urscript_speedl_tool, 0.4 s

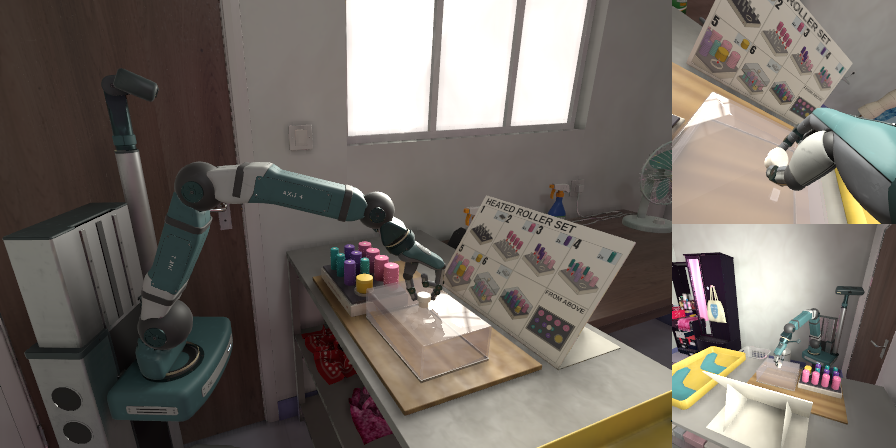R 189 425 739, 0 100 0, 100 0 -1, 14, tips 15 27 124, 16 67 125, 6 44 67. Base. Camera 550, -1 32 95, 100 2 0

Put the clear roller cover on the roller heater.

speedl(in_tool([-0.028, 0.011, -0.006, -0.03, 0.30, 0.48]), a=5)
rq_move(254)
set_thumb([0.000, 0.000, 0.000])
set_index([0.000, 0.000, 0.000])
set_middle([0.000, 0.000, -0.005])
set_base([0.000, 0.000, 0.000])
